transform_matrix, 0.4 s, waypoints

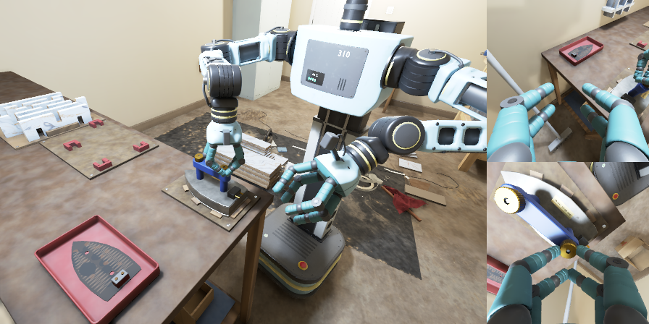R 539 -14 124, 7 10 -99, -82 57 0, 18, tips 19 -17 130, 19 18 130, -19 5 125, -19 -5 125. L 563 200 179, 72 -39 -57, -48 -88 0, 39, tips 19 28 131, 19 -28 131, -19 -28 131, -19 28 131. Base. Camera 866 359 491, -60 -57 -57, -71 70 5
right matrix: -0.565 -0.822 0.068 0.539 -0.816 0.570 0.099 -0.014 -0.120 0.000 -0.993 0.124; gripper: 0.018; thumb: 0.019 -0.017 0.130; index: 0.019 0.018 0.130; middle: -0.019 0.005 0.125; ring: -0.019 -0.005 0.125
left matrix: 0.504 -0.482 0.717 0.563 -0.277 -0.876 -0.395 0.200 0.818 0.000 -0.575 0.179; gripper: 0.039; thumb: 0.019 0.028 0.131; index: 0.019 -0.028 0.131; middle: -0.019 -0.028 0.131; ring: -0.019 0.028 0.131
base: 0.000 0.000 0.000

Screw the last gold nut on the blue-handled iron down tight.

right matrix: -0.991 0.058 0.121 0.547 0.058 0.998 -0.010 -0.029 -0.122 -0.003 -0.993 0.125; gripper: 0.003; thumb: 0.019 0.003 0.121; index: 0.019 -0.016 0.111; middle: -0.019 -0.013 0.114; ring: -0.019 0.014 0.114
left matrix: 0.505 -0.481 0.717 0.564 -0.281 -0.877 -0.391 0.200 0.816 -0.004 -0.577 0.179; gripper: 0.040; middle: -0.019 -0.028 0.130
base: 0.000 0.001 0.000
